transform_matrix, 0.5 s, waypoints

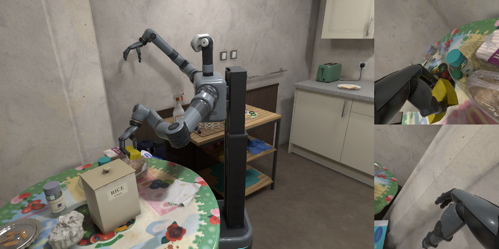R 562 -404 574, 22 3 -97, 94 28 22, 85, tips 16 -5 124, 28 97 125, 6 97 125, -17 98 121. L 498 258 173, -13 16 -98, -82 -58 1, 31, tips 17 -16 124, 25 -63 125, 6 -62 125, -14 -61 122. Base. Camera 165 1398 762, 1 -93 -37, -100 1 -5
right matrix: -0.275 0.935 0.223 0.562 0.961 0.275 0.030 -0.404 -0.034 0.222 -0.974 0.574; gripper: 0.085; thumb: 0.016 -0.005 0.124; index: 0.028 0.097 0.125; middle: 0.006 0.097 0.125; ring: -0.017 0.098 0.121
left matrix: 0.562 -0.818 -0.126 0.498 -0.802 -0.576 0.160 0.258 -0.204 0.011 -0.979 0.173; gripper: 0.031; thumb: 0.017 -0.016 0.124; index: 0.025 -0.063 0.125; middle: 0.006 -0.062 0.125; ring: -0.014 -0.061 0.122
base: 0.000 0.000 0.000

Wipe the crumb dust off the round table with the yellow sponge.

right matrix: -0.273 0.935 0.227 0.565 0.961 0.274 0.028 -0.405 -0.036 0.226 -0.973 0.578; thumb: 0.017 -0.005 0.124; ring: -0.018 0.098 0.121
left matrix: 0.462 -0.886 -0.047 0.542 -0.878 -0.464 0.118 0.222 -0.127 -0.013 -0.992 0.206; gripper: 0.015; thumb: 0.017 -0.025 0.123; index: 0.025 -0.058 0.125; middle: 0.006 -0.060 0.124; ring: -0.014 -0.060 0.121
